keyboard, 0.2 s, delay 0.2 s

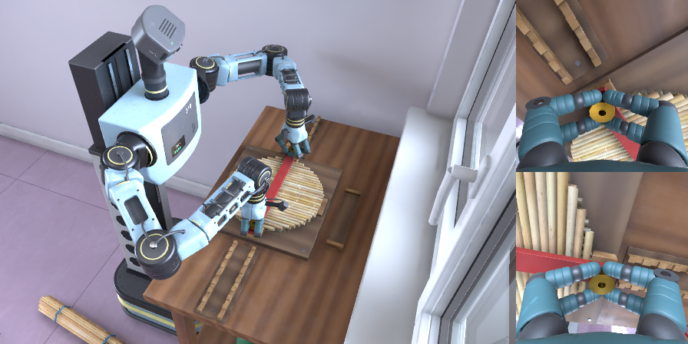R -5 1023 813, 0 100 0, -16 -1 -99, 1, tips 19 -9 108, 19 9 108, -19 9 108, -19 -9 108. L 120 1022 1125, 0 100 0, 60 0 -80, 0, tips 19 9 107, 19 -8 108, -19 -9 108, -19 10 108. Base. Camera 1048, 0 70 71, 100 -1 0

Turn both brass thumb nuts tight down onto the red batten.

R> q22 z18 thumb 0 -1 0 index 0 1 0 L> q24 z18 thumb 0 1 1 middle 0 -1 0
